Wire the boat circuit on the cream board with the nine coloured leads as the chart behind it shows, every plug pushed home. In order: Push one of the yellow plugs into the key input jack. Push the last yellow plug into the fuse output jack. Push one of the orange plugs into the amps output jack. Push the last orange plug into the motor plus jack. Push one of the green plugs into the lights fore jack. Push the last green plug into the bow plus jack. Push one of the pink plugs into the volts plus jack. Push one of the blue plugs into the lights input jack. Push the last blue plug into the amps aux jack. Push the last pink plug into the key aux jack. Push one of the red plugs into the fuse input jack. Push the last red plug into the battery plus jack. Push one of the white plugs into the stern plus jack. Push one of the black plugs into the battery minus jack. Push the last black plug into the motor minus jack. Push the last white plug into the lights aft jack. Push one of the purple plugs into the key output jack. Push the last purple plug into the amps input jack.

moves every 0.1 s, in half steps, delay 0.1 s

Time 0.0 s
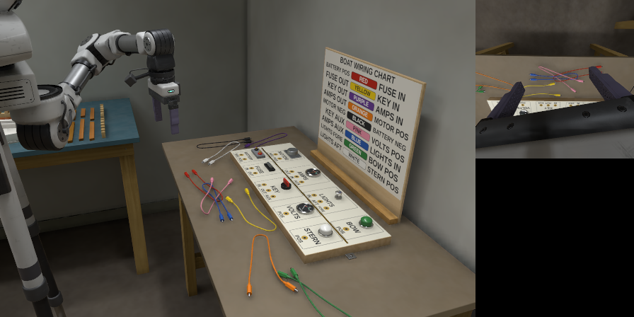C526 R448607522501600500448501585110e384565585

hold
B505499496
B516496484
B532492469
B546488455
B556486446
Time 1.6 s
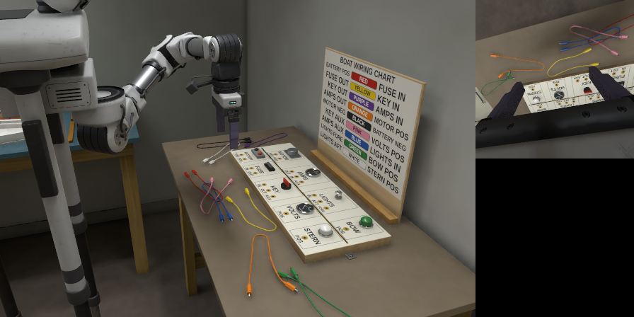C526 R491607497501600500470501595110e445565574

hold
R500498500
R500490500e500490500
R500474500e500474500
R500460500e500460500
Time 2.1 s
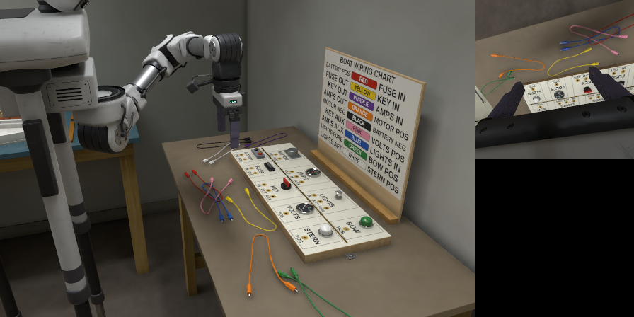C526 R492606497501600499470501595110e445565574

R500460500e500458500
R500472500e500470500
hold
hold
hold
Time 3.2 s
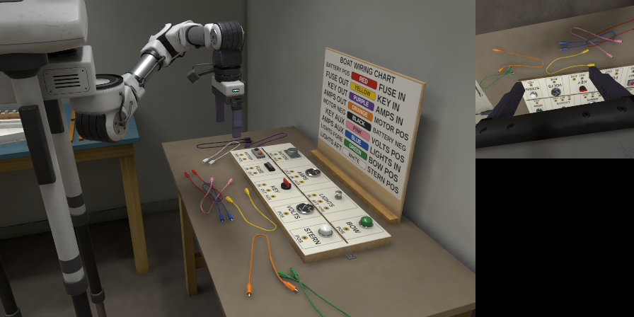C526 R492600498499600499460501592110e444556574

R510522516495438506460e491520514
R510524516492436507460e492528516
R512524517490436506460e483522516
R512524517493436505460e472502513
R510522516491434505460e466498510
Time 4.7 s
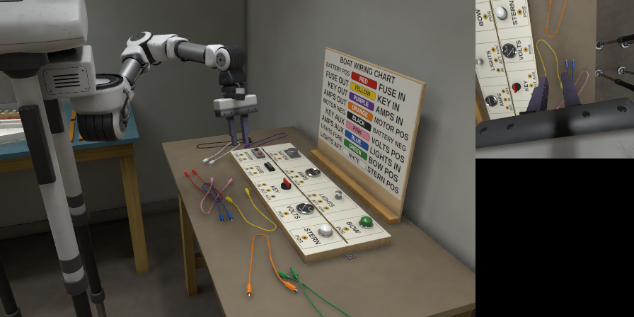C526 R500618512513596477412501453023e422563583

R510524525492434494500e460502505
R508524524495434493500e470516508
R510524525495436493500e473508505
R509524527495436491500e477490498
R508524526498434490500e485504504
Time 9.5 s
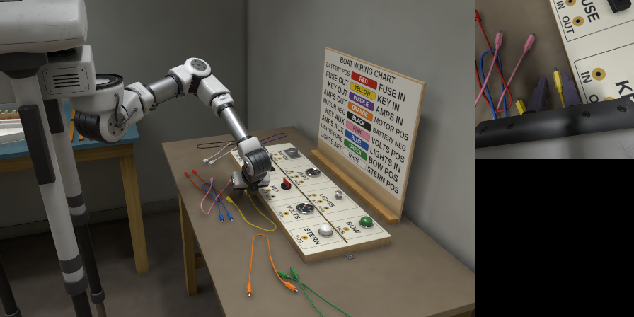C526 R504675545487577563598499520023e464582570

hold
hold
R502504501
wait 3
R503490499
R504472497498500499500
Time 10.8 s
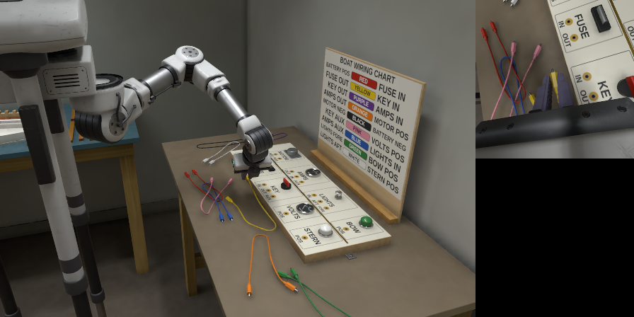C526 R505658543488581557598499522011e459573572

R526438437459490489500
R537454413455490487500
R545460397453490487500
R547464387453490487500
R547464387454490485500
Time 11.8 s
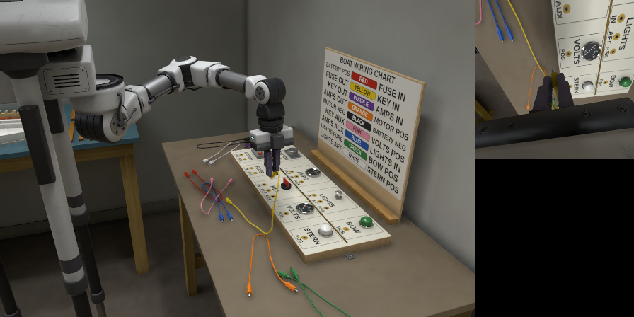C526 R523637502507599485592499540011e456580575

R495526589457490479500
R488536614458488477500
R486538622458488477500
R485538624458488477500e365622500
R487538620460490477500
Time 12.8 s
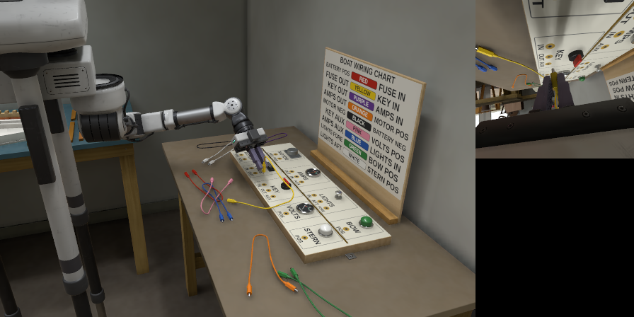C526 R519655546541565436585500553011e405628581

R500532504500498500500
R500516500
hold
hold
hold
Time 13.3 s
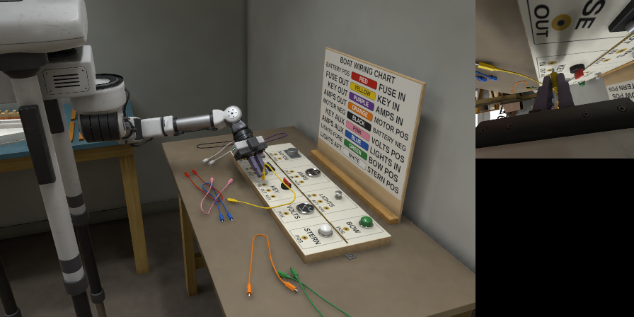C526 R519661547542564436584500554011e404632579

hold
hold
hold
hold
R501508498
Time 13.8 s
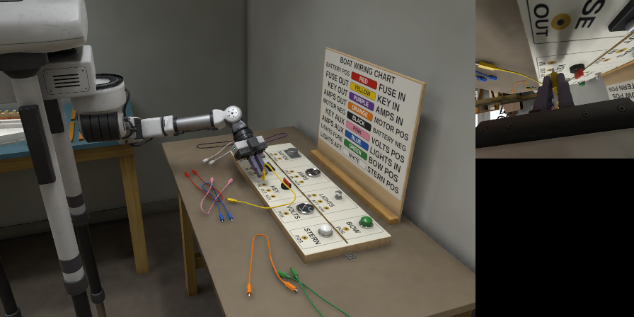C526 R519661547542564436584500554011e404632579

R503514495
R504516495
R501514498
R500512500
R498510499
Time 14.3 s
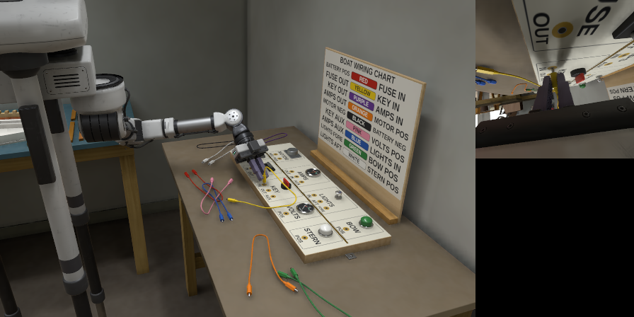C526 R519664546542564436584500554011e404633579

R500514500501502503500
R498516499
R500516500
hold
hold
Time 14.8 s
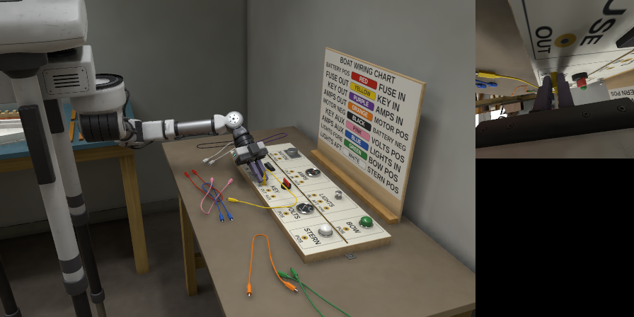C526 R519666546541564435585500553011e405634578

R500508500
R500512500502500501500
hold
hold
R500506500
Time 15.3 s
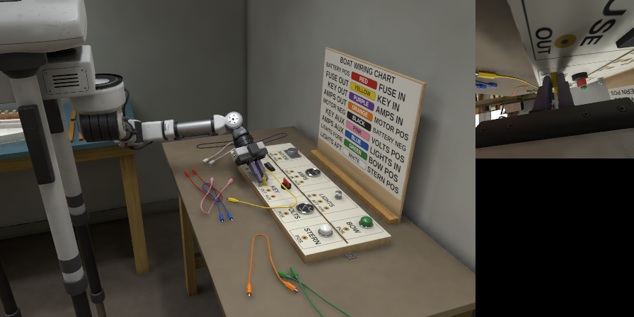C526 R519666546541564435584499553011e404634578

R500502500501500503512
R500500500
R500500500500500500500
hold
hold
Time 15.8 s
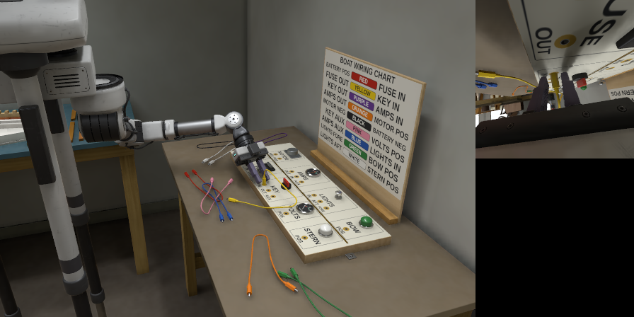C526 R519667546541564435584500554023e404634578

R498496504
R494490508e496502498
R489480519
R484472524
R483456527
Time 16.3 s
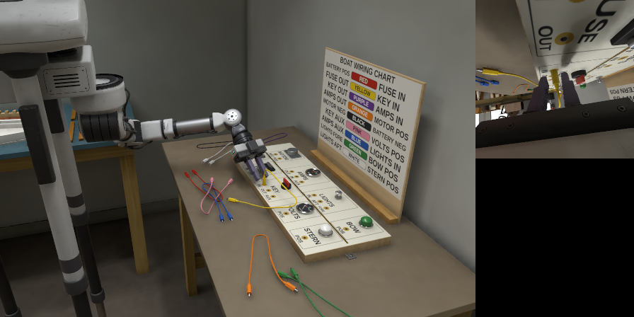C526 R518664549541564435584500554023e404634578

R483438525
R485424522
R488420516
R494434508
R498456504
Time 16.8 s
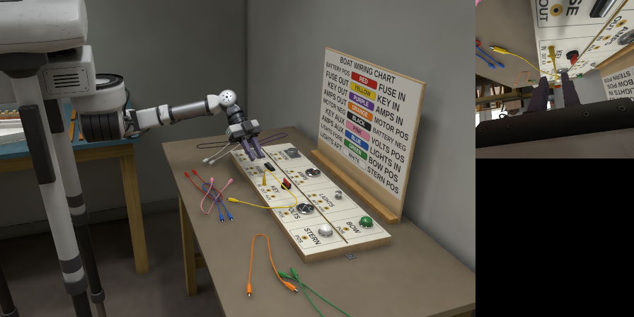C526 R514647554541564436584500554023e401626582

R500480500
hold
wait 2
R500500500 B498498500
B495492500
B490484500
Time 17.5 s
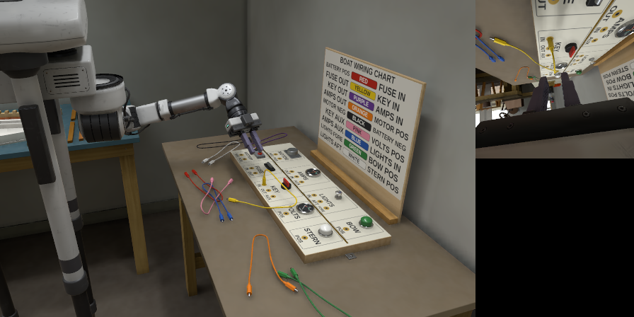C526 R514644554541564435584500554023e401623582

B485475500
B481467500
B479462501
B477460501
B477460501
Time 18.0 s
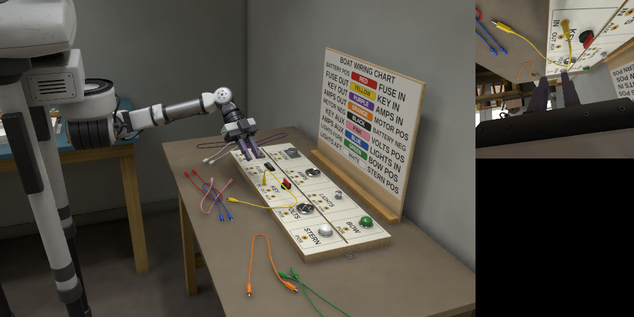C526 R511643540541564435584500554023e398623568

B478463500
B481467500
B485474500
B489481500
B494491500
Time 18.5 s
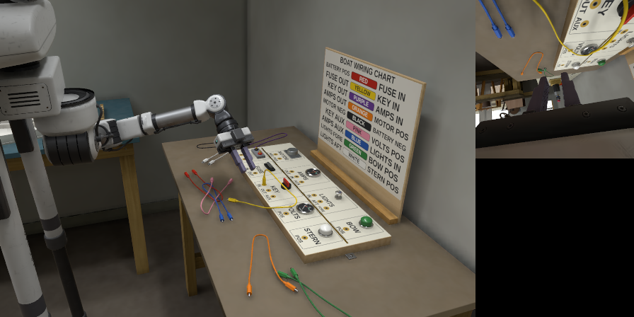C526 R506643520541564435584500554023e393623548

hold
hold
hold
hold
hold
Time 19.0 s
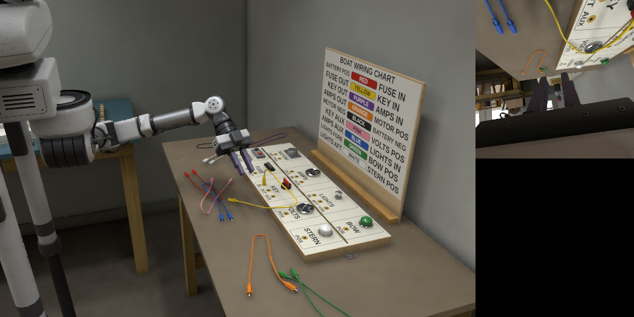C526 R505644518541564435584500554023e392623546

hold
R499504502505498503500
R498506504510496507500
R494512508520492514500
R492520512528488520500
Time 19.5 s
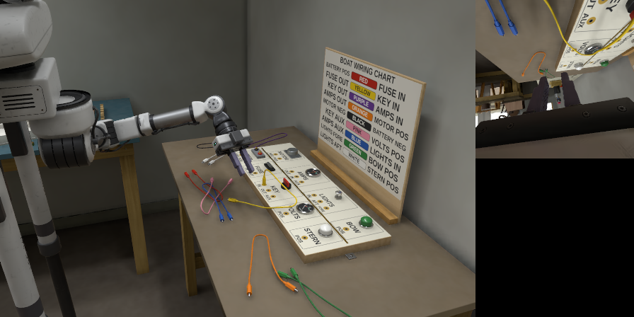C526 R505644518541567438584500555023e392621546

R490524515538484527500
R490528517542482533500
R490528517544480537500
R488530516544480539500e557416512
R490528517543480540500
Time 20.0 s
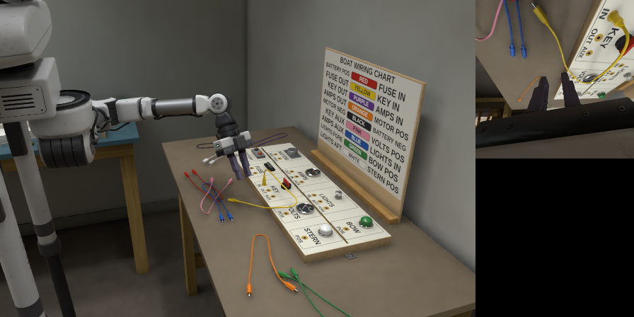C526 R503650522528590467575500566023e396603551

R490528517540482541500
R490526517539482543500
R490526515537480544500
R490526515537480544500
R493526514534482545500
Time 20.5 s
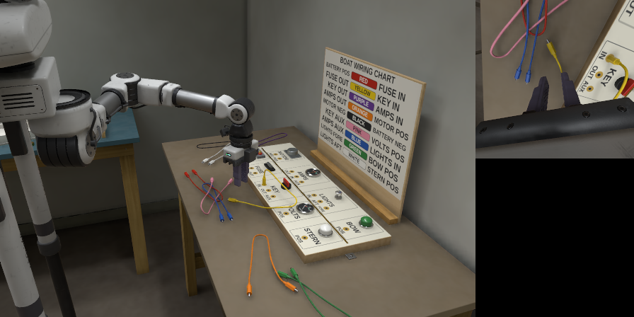C526 R500657526496600503563500577023e416586550

R493524510528484540500
R495522506523486535500e601430451
R495520506520488532500e609382426
R498512513520486532500e614400415
R497514510518486531500e596464429
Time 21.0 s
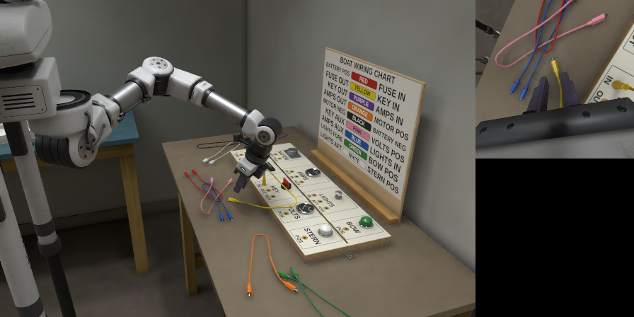C526 R498663529461589524552500585023e442571539

R497516507514488527500e570502451
R497512505509494518500e542512472
R498504504505498509500
R497502501503500504500
hold
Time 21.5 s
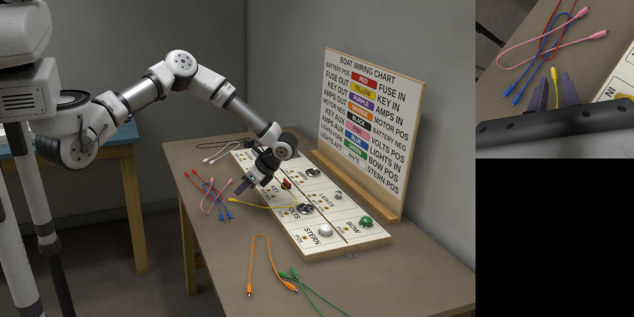C526 R498666531443577529545500589023e458568528

hold
hold
R496506500
R490514502e500500500
R481526507500502500500e501496498
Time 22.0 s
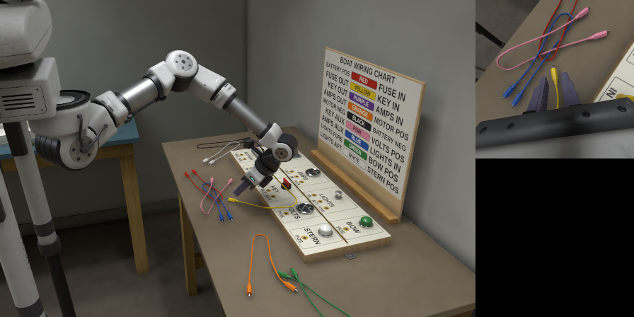C526 R497667531443577530545499589023e458568528

R479532508e503494495
R480532506e504498495
R488526503e506504496
R495520502e506504496
R498516499
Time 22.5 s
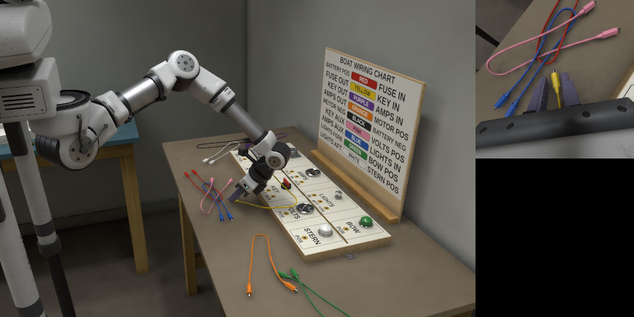C526 R493674532443577530546499589023e459568527

R500510500
R502506501500502500500
R502504501
R502504501500500500477
hold
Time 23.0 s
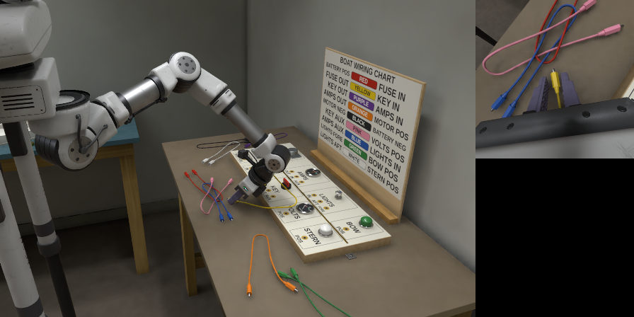C526 R493675532443576531547499588022e460569527

hold
hold
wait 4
R500490500
R501474503e480492515
R504444506496500494500e453486533
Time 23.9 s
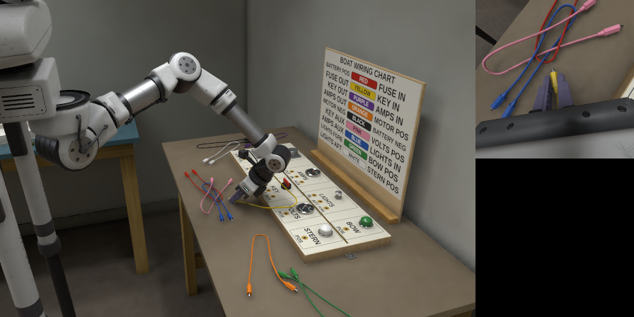C526 R493675532443576530546500589011e460569527

R500422509493500488500e428482548
R500416509487500476500e403472554
R499422506482500467500e392466550
R498426504477500456500e376464547
R498428504475500450500e360480546
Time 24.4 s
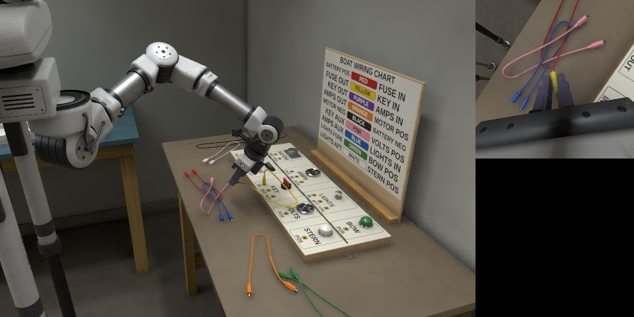C526 R493658534456587524546500589011e441563537

R503438512471500449500e358498541
R511452523471500449500e369514533
R521470539471500449500
R528486553472500447500
R535498566472500447500
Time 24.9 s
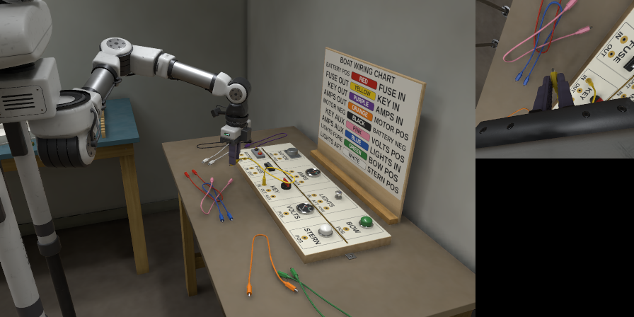C526 R496643538498600501547500589011e409563546

R540502570473500445500
R542504571472500447500
R540506570472500447500
R541506568472500447500
R538510565476500449500
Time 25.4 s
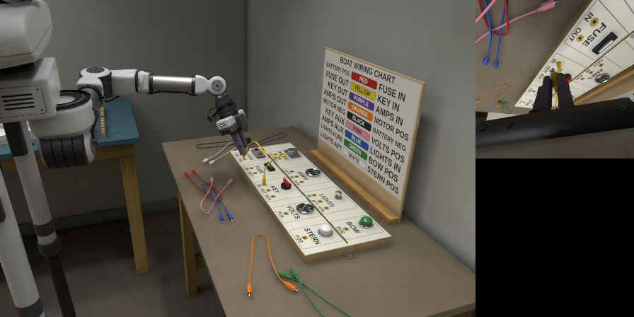C526 R505643555541588478547500588011e391586551

R533518556480500457500
R524532543484500468500
R515548525489500481500
R508558511494498490500
R505560503
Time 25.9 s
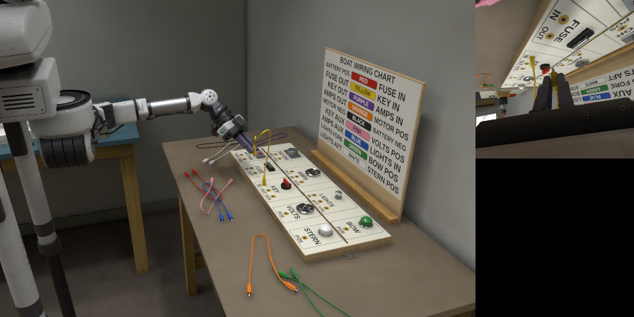C526 R512650567567566464547500588011e391610549

R502552501
R500538500
R498526499
R500512500
hold
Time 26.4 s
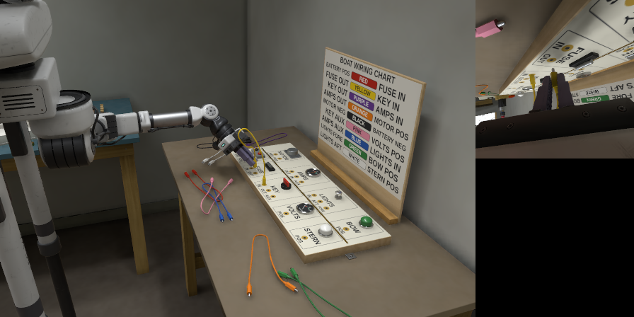C526 R513661567568564464547500589011e392616548

hold
hold
hold
R500506500
R502514501
